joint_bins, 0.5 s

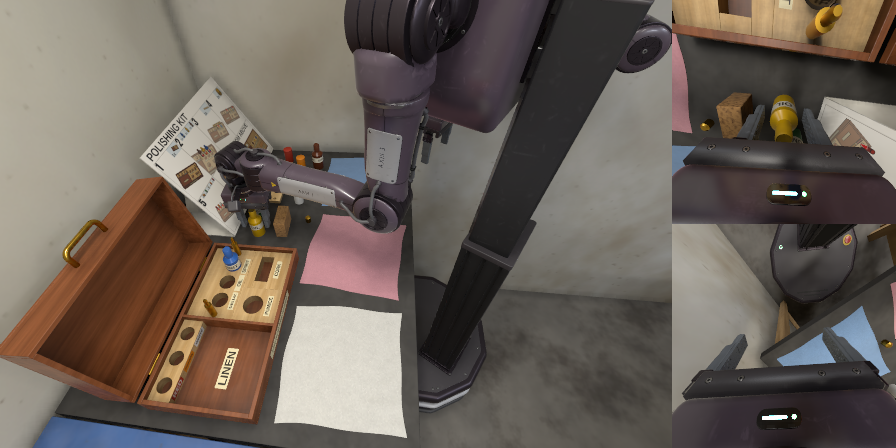R joints -60 23 -16 142 15 -79 13, 153 -189 933, 0 0 -100, 0 100 0, 110. L joints -4 -1 12 95 -6 -92 -63, 424 295 864, 0 0 -100, 83 56 0, 54. Torso joints 885. Base. Camera -152 604 1508, 45 -50 -74, -77 -63 -5

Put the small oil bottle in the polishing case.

128 128 128 128 128 128 128 255 128 127 130 126 127 130 126 33 128 128 128 128
